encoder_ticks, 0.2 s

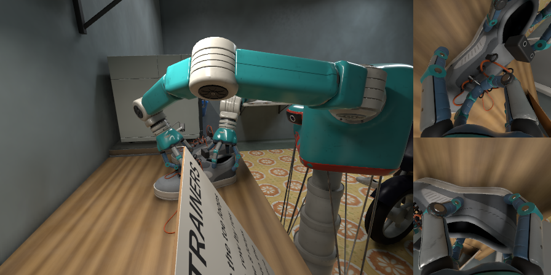R joints 88 3 -76 80 -103 63 102, 372 196 62, 8 41 -91, -99 13 -3, 83, tips 0 -50 123, 56 0 123, 0 47 123, -56 0 123. L joints 95 50 -106 69 -50 92 -117, 467 279 86, -48 -5 -87, -71 -56 42, 0, tips 0 6 111, 76 0 121, 0 -7 112, -76 0 121. Torso joints 457. Base. Camera 207 803 364, 31 -90 -30, -95 -32 -3
3052,2088,1186,2958,880,2765,3204,83,0,-50,123,56,0,123,0,47,123,-56,0,123,3131,2613,839,2838,1481,3099,720,0,0,6,111,76,0,121,0,-7,112,-76,0,121,457,0,0,2048

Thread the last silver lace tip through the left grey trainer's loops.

3050,2088,1186,2957,881,2762,3202,68,1,-19,117,5,1,109,10,1,107,-21,1,119,3128,2604,843,2826,1484,3098,724,1,0,-11,94,76,0,121,0,18,85,-76,0,121,457,0,0,2048
